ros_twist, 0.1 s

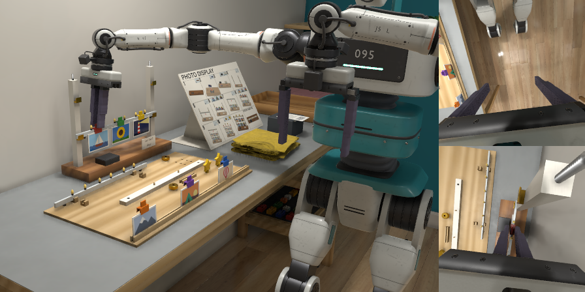R 343 -741 156, 16 0 -99, -1 -100 0, 17. L 440 -5 262, 0 0 -100, 0 100 0, 128. Base. Camera 1376 334 574, -81 -49 -31, -53 85 3

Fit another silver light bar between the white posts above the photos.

right_twist: {linear: {x: 0.000, y: 0.001, z: 0.058}, angular: {x: 0.00, y: 0.00, z: 0.00}}
right_gripper: {position: 0.017}
left_twist: {linear: {x: 0.000, y: 0.000, z: 0.000}, angular: {x: 0.00, y: 0.00, z: 0.00}}
left_gripper: {position: 0.128}
cmd_vel: {linear: {x: 0.000, y: 0.000}, angular: {z: 0.00}}
